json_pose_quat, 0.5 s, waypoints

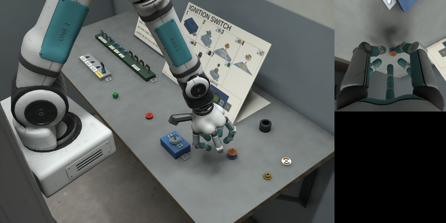R 454 -189 86, 25 -12 -96, 94 -22 27, 41, tips 0 -29 146, 30 -10 146, 17 23 145, -16 23 145, -30 -10 146. Base. Camera -159 -692 891, 49 58 -65, 72 -69 -6
{"arm": {"position": [0.454, -0.189, 0.086], "rotation": [0.126, 0.779, 0.611, 0.063], "gripper": 0.041, "thumb": [0.000, -0.029, 0.146], "index": [0.030, -0.010, 0.146], "middle": [0.017, 0.023, 0.145], "ring": [-0.016, 0.023, 0.145], "little": [-0.030, -0.010, 0.146]}, "base": [0.000, 0.000, 0.000]}

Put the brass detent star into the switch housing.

{"arm": {"position": [0.505, -0.337, 0.049], "rotation": [0.003, 0.788, 0.616, 0.000], "gripper": 0.048, "thumb": [0.000, -0.032, 0.147], "index": [0.031, -0.009, 0.146], "middle": [0.019, 0.026, 0.147], "ring": [-0.019, 0.026, 0.146], "little": [-0.031, -0.010, 0.146]}}
